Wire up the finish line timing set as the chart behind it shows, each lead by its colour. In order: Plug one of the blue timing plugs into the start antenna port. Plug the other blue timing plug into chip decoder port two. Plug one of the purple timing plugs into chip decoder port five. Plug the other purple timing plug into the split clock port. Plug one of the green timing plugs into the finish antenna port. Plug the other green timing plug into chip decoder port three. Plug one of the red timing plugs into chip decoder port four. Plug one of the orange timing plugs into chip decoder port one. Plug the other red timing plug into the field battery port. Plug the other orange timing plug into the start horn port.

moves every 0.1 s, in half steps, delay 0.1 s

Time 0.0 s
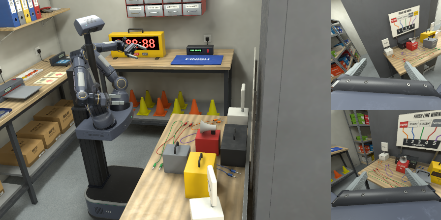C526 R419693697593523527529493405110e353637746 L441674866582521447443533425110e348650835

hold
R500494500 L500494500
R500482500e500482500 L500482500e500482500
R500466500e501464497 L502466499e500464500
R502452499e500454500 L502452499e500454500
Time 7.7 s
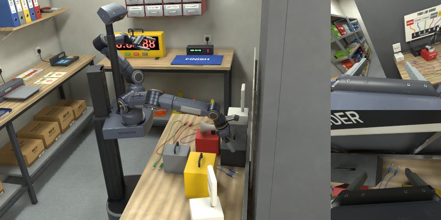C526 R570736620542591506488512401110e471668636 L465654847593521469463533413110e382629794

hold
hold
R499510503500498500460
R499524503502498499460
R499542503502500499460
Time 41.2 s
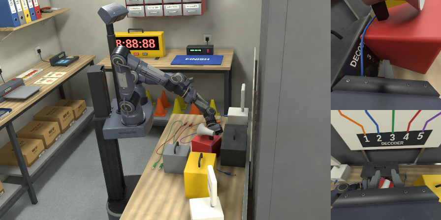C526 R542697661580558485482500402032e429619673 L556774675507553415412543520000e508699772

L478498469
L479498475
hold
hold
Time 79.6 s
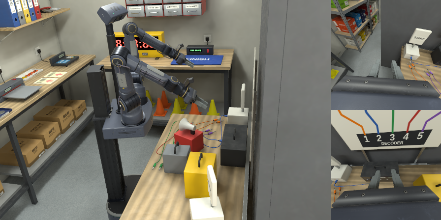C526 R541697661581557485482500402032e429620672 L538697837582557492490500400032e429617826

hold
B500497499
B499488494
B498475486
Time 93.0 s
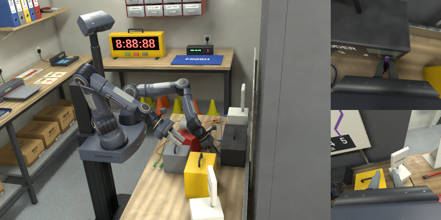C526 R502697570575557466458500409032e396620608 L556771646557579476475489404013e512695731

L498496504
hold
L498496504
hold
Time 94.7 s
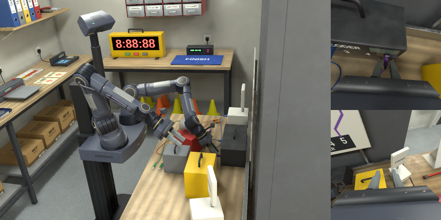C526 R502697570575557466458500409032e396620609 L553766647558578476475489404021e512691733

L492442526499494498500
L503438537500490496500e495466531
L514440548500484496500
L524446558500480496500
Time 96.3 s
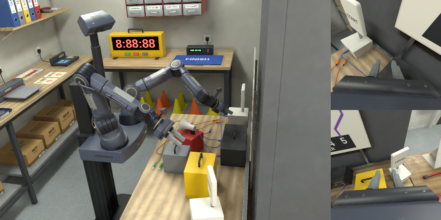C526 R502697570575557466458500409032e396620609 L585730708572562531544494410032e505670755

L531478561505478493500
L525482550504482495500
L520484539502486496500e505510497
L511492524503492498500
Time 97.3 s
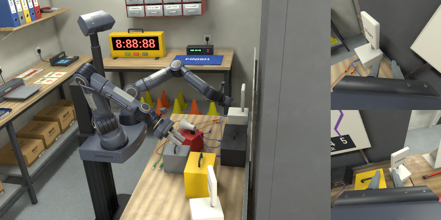C526 R502697570575557466458500409032e396620609 L592726720569558544556495418032e506671754

B500485500
B500469500
B500454500
B501446500
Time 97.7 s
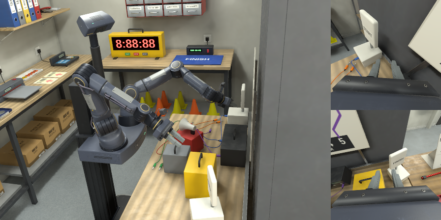C526 R501696563575557466458500409032e393620598 L590726713569558544556495418032e503671743

B501443500
B500446500
B500454500
B500468500
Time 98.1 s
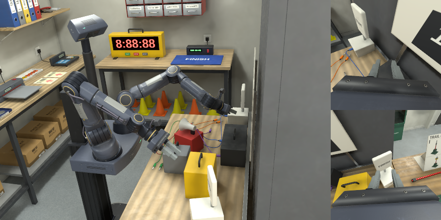C526 R495697539575557466458501409032e387620576 L584726689569557544556495418032e497671722

B500484500
hold
hold
hold
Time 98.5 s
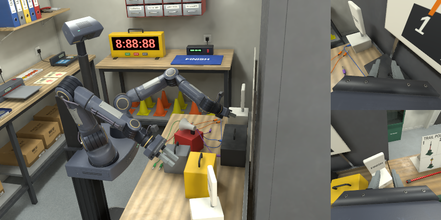C526 R493697534575557466458500409032e386620572 L582726684569558544557495418032e496671718

hold
hold
hold
hold
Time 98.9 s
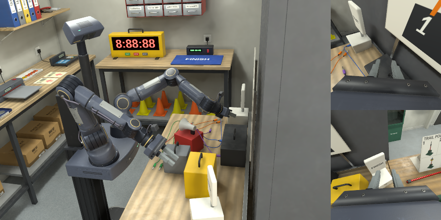C526 R493697534575557466458500409032e386620572 L582726684569558544556495418032e496671718

L489502509500494500500
L477506516500486500500
L470512529499478503500
L467518540498472504500
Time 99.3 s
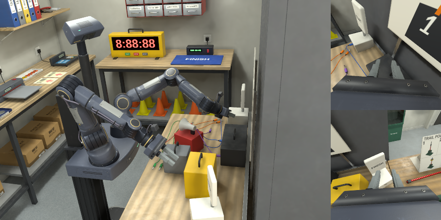C526 R493697534575557466458500409032e386620572 L579727686566558548562495421032e496671718

L462524550497468506500
L455528554497464506500
L453532555497462506500
L455536554498462504500
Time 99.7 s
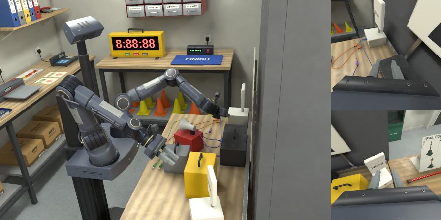C526 R493697534575557466458500409032e386620572 L571733696550561561579496438032e497673720

L453538555496462505500
L452542553496462505500
L454548552496462505500
L454558552496462505500
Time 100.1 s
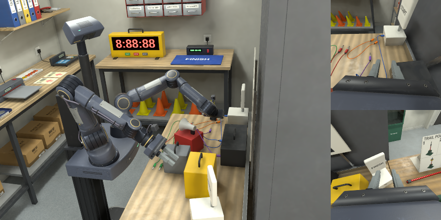C526 R493697534575557466458500409032e386620572 L562741707530565570593498462032e497678723

L456570551495464503500
L460580551495468503500e504556523
L473582541497478502500
L484572528498488501500
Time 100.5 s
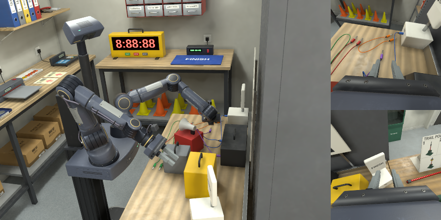C526 R493697534575557466458500409032e386619572 L554757718510568573599500486032e498688727

L492556518
L496536514
L500516507
hold
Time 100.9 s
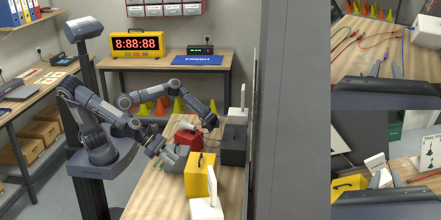C526 R493697534575557466458500409032e386619572 L553768721508568573599500490032e498693728

hold
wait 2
L500502516
L500508532498502501500
L503518549498504501500
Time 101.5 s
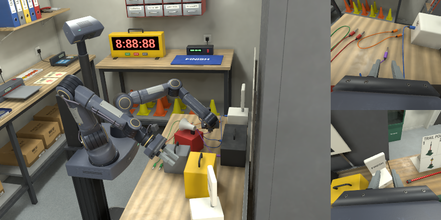C526 R493697534575557466458500409032e386619572 L553768724508568573599500489032e497693730

L504528555500506500500
L503540549
L503546533
L502540515
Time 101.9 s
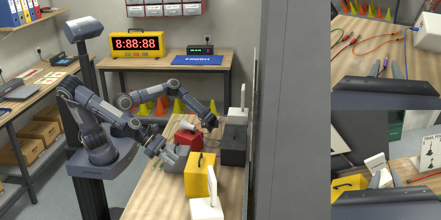C526 R493697534575557466458500409032e386619572 L554775734510568573599500487032e496697734

L499528505
L498514501
hold
hold
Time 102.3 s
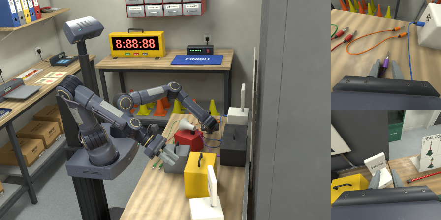C526 R493697534575557466458500409032e386619572 L554781735510568573599500486032e496699733

L497498499500500500468
hold
hold
hold
hold
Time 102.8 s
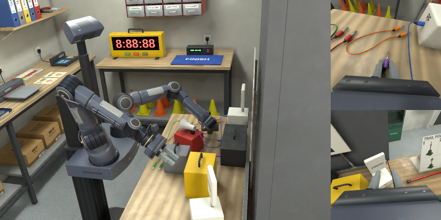C526 R493697534575557466458500409032e386619572 L554781735510568573599500486013e496699733

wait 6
L497498499
hold
hold
hold
L498482501
L499460498
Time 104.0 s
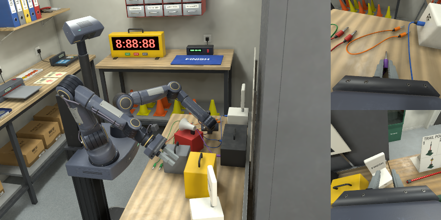C526 R493697534575557466458500409032e386619572 L554780735510568573599500486013e496699733

L499436494500502500500
L496422486500504500500
L494414466498510501500e493448504
L494412446500516500500e494448497
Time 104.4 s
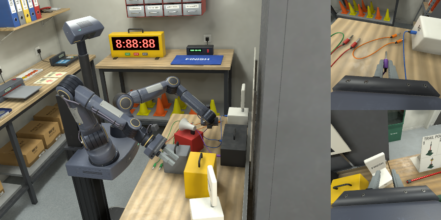C526 R493697534575557466458500409032e386619572 L554765732513568572598500483013e494688735

L491416429500520500500
L490426418500522500500
L489432409500526500500
L489440409500526500500
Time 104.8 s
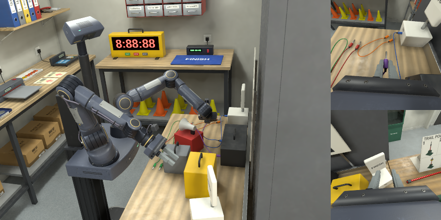C526 R493697534575557466458500409032e386620572 L552749715524568569594500467013e494678732

L491444404500526500500
L488450403500526500500e508480463
L486460400500528500500
L484466396500530500500
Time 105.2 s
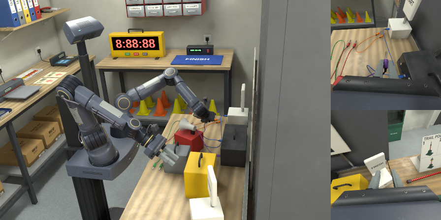C526 R493697534575557466458500409032e386620572 L550739694538568563586500449013e495672724

L483470394500530500500
L483472390500532500500
L481474391500530500500
L480474389500532500500e509498444
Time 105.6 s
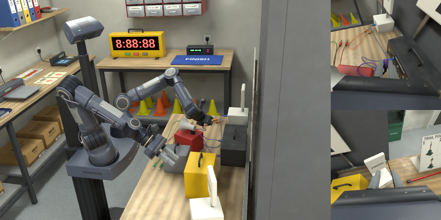C526 R493697534575557466458500409032e386620572 L546733671551568553572500431013e497669712

L479476392498532501500
L476476391498532501500
L470480393500530500500
L464486394499532498500
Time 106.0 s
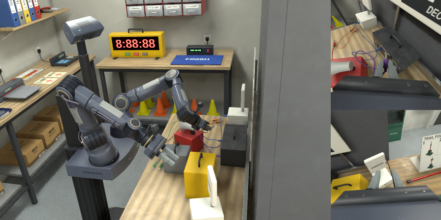C526 R493697534575557466458500409032e386620572 L542728648561569540555500416013e498668700

L460490396499532498500e499504443
L457490398500532500500e499508443
L452492401500532500500
L446496407498532501500
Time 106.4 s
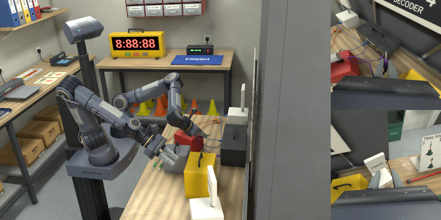C526 R493697534575557466458500409032e386619572 L533726626569568525534500406013e497669687

L432502422498532501500
L416508438500532500500
L406514453499530498500
L398518460500530500500e495504471
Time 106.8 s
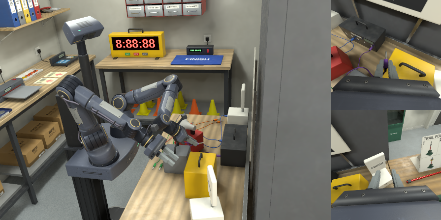C526 R493697534575557466458500409032e386620572 L516728612573568508511500401013e495668679

L398526464500530500500e494510466
L410536471500528500500e495518464
L424548477500522500500
L434560482500518500500
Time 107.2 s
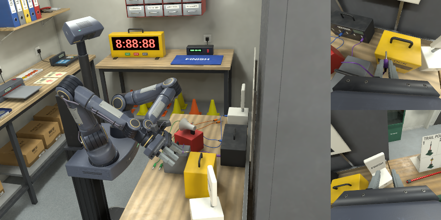C526 R493697534575557466458500409032e386620572 L497736605573568493491500400013e494671671

L445574488500516500500
L450586490499516503500
L463594489499516503500
L480594486500512500500e503564473
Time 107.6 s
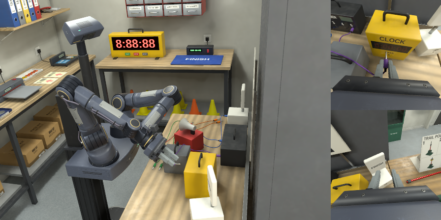C526 R493697534575557466458500409032e386620572 L487753602571568485480500402013e493681663

L500580488500508500500
L515564489500506500500
L525546490
L526536492498502501500
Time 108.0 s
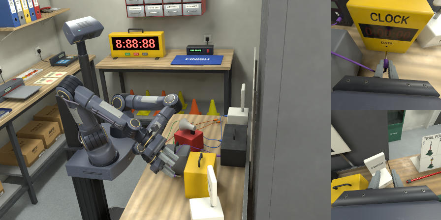C526 R493697534575557466458500409032e386620572 L490767599571568482476500403013e494690661

L518520494
hold
hold
hold
L509504499499500498500
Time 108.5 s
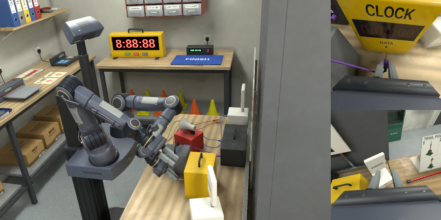C526 R493697534575557466458500409032e386620572 L492770598571569482475500403013e494692661

L518506499498502497500
L515506498
hold
hold
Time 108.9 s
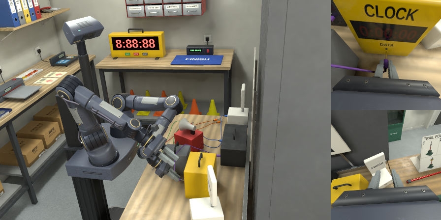C526 R493697534575557466458500409032e386620572 L495771598571567481474500403013e494692662

hold
L503498498
L510498497
L512498497
L512498497
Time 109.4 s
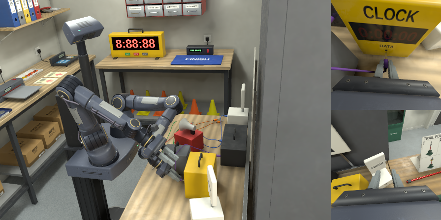C526 R493697534575557466458500409032e386620572 L497771598571567481474500403013e495692663

L511498496498498501500
L510498497
hold
hold
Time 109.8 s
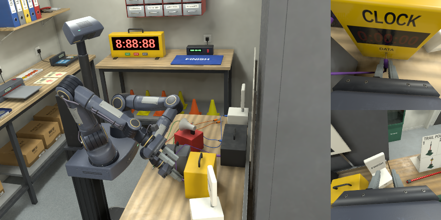C526 R493697534575557466458500409032e386620572 L499771597571568482475500403013e495692663

hold
L503498498
L510498497
L516500495
L520500495
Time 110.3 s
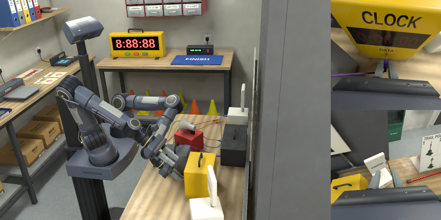C526 R493697534575557466458500409032e387620572 L500771597571568482475500403013e495692664

L524500493
L524502493
L526502492
L527500491
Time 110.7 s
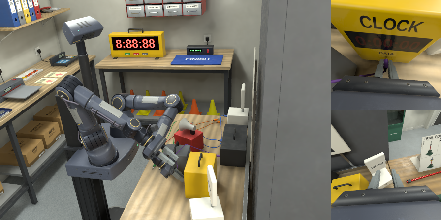C526 R493697534575557466458500409032e387620572 L503771596571568482475500403013e496691665

L519500493
hold
L511502496
hold
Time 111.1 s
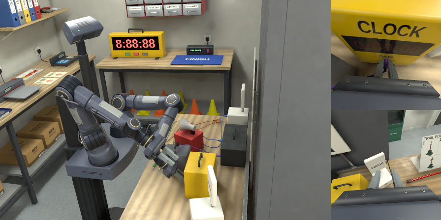C526 R493697534575557466458500409032e387620572 L504771596571568482475500403013e496691665

hold
L503500498
L497498499
L496498500
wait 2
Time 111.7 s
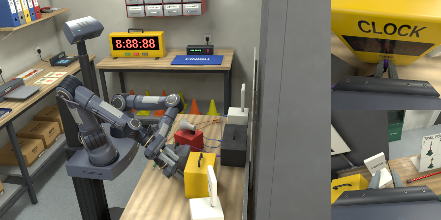C526 R493697534575557466458500409032e387620572 L504771596571568481475500403013e496691665

hold
L496498500500500500510
L496498500500500500508
hold
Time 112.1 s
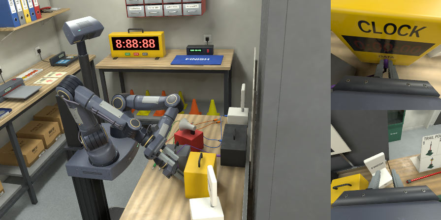C526 R493697534575557466458500409032e386620572 L504771596571568481475500403019e496691665

hold
L497496502
L493492504
L487486505
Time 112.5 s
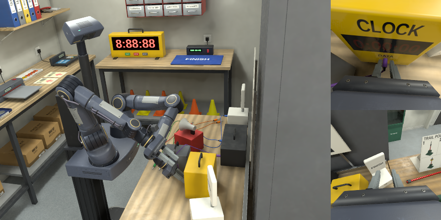C526 R493697534575557466458500409032e386620572 L503771595571568481475500403021e496691664

L483482507
L482482506
L482482506
L485480506499502498500
